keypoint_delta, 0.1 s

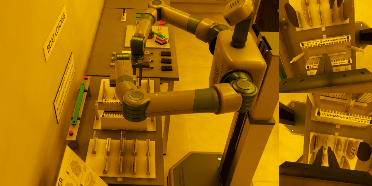R 9 1089 1421, 0 100 0, -100 0 2, 18. L -62 1068 1224, 0 100 0, 100 0 -2, 0. Base. Camera 1191, 1 63 77, 100 -2 0

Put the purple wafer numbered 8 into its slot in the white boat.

R501503500492501500506500499 L501518499499500500499500500 B500500500
